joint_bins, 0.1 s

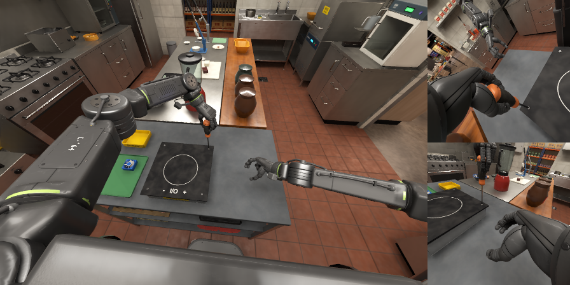R joints 66 63 -104 122 28 -24 87, 419 -117 173, -13 51 -85, 97 25 1, 44, tips 12 11 104, 20 67 105, 5 68 105, -8 34 55, -18 33 50. L joints 85 19 -98 49 130 -77 -91, 584 81 253, 0 0 -100, 39 92 0, 26, tips 14 -18 104, 20 -57 105, 5 -57 105, -9 -36 47, -18 -35 43. Torso joints 918. Base. Head 6 51. Camera 130 6 721, 62 6 -78, 10 -99 0

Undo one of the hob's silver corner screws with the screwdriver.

129 128 128 128 129 128 128 140 128 128 128 128 128 128 128 128 128 128 128 128 128 128 128 131 138 123 147 126 151 154 36 128 128 128 128 128 128 128 128 128 128 128 128 128 128 128 127 128 128 128 128 128
